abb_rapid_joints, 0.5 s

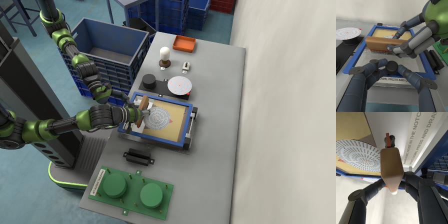R joints -13 -17 122 20 -45 -152, 454 -17 928, 19 67 -72, -98 12 -15, 15, tips 0 -16 144, 12 17 145, -12 17 146. L joints -47 -33 125 14 -24 95, 378 -2 920, 86 -13 -49, -15 -99 0, 17, tips 0 19 145, 12 -17 146, -12 -14 145. Torso joints 650. Base. Camera 611 -550 1761, -3 54 -84, 99 10 3
T_ROB_R: MoveAbsJ [-13.5,-16.5,122.0,20.2,-45.1,-152.0], vmax, fine, tool0;
T_ROB_R: g_MoveTo 15.3;
T_ROB_R: Set_thumb [0.0,-15.6,144.2];
T_ROB_R: Set_index [11.5,16.7,145.5];
T_ROB_R: Set_middle [-11.5,16.9,145.9];
T_ROB_L: MoveAbsJ [-46.8,-33.4,124.8,13.6,-23.9,95.2], vmax, fine, tool0;
T_ROB_L: g_MoveTo 17.4;
T_ROB_L: Set_thumb [0.0,18.7,144.8];
T_ROB_L: Set_index [11.5,-17.4,146.2];
T_ROB_L: Set_middle [-11.5,-14.2,145.4];
Set_torso [650.4];
Set_base [0.0,0.0,0.0];

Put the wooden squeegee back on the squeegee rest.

T_ROB_R: MoveAbsJ [-14.0,-17.4,123.5,19.3,-46.2,-150.9], vmax, fine, tool0;
T_ROB_R: g_MoveTo 0.6;
T_ROB_R: Set_thumb [0.0,11.2,131.0];
T_ROB_R: Set_index [11.5,-7.8,132.8];
T_ROB_R: Set_middle [-11.5,-8.5,133.4];
T_ROB_L: MoveAbsJ [-46.6,-33.2,124.6,13.8,-24.6,95.5], vmax, fine, tool0;
T_ROB_L: g_MoveTo 2.0;
T_ROB_L: Set_thumb [0.0,3.0,138.7];
T_ROB_L: Set_index [11.5,-8.1,143.0];
T_ROB_L: Set_middle [-11.5,-3.1,140.7];
Set_base [0.2,0.0,0.0];
